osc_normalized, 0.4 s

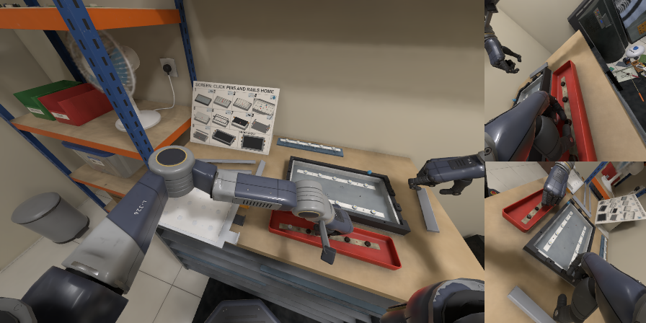R 398 -584 107, 6 -22 -97, 40 90 -18, 25, tips 16 19 106, 16 75 108, 6 44 74, -10 40 66, -21 39 60. L 323 -274 9, 14 -4 -99, 4 100 -3, 2, tips 18 -33 106, 18 -58 108, 6 -44 66, -10 -41 59, -22 -41 53. Base. Camera 116 -6 512, 73 -2 -68, -3 -100 0

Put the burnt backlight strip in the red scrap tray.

[0.000, 0.000, 0.000, 0.000, 0.000, 0.000, 0.48, 0.000, 0.000, 0.000, 0.000, 0.000, 0.000, 0.000, 0.000, 0.000, 0.000, 0.000, 0.000, 0.000, 0.000, 0.000, -0.002, 0.002, -0.019, 0.000, 0.000, 0.000, 0.91, -0.001, 0.018, 0.005, -0.002, -0.026, 0.006, 0.000, 0.001, 0.009, 0.000, 0.000, 0.000, 0.006, 0.000, 0.007, 0.000, 0.000, 0.000]
